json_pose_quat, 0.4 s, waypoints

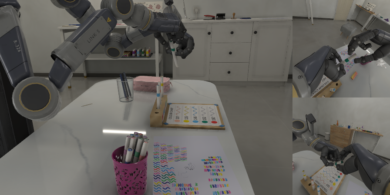R 500 60 311, 16 62 -77, 89 24 39, 20, tips 15 29 124, 24 64 125, 7 65 126, -10 41 61, -22 39 56. L 508 87 258, -39 -70 -60, -91 39 13, 1, tips 18 -34 106, 19 -55 109, 7 -45 63, -10 -43 56, -22 -42 51. Base. Camera 550 -766 404, -16 93 -33, 99 15 -3
{"right": {"position": [0.500, 0.060, 0.311], "rotation": [0.112, -0.525, -0.780, -0.323], "gripper": 0.020, "thumb": [0.015, 0.029, 0.124], "index": [0.024, 0.064, 0.125], "middle": [0.007, 0.065, 0.126], "ring": [-0.010, 0.041, 0.061], "little": [-0.022, 0.039, 0.056]}, "left": {"position": [0.508, 0.087, 0.258], "rotation": [0.405, 0.516, -0.729, 0.196], "gripper": 0.001, "thumb": [0.018, -0.034, 0.106], "index": [0.019, -0.055, 0.109], "middle": [0.007, -0.045, 0.063], "ring": [-0.010, -0.043, 0.056], "little": [-0.022, -0.042, 0.051]}, "base": [0.000, 0.000, 0.000]}

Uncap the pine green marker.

{"right": {"position": [0.496, 0.045, 0.329], "gripper": 0.038, "thumb": [0.015, 0.020, 0.124], "index": [0.024, 0.074, 0.125], "middle": [0.006, 0.074, 0.126], "ring": [-0.010, 0.040, 0.066], "little": [-0.021, 0.039, 0.059]}, "left": {"gripper": 0.000, "thumb": [0.018, -0.038, 0.104], "index": [0.020, -0.050, 0.105], "middle": [0.007, -0.044, 0.064], "ring": [-0.010, -0.043, 0.057], "little": [-0.021, -0.041, 0.051]}}
